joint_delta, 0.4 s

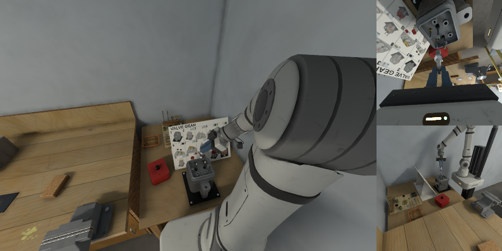R joints 30 -2 137 45 62 51, 379 -22 306, 21 60 -77, -95 32 -1, 10. Torso joints 523. Base. Camera 8 132 785, 75 -16 -64, -21 -98 0

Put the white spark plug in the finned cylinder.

R499501499500500501490 B424500500
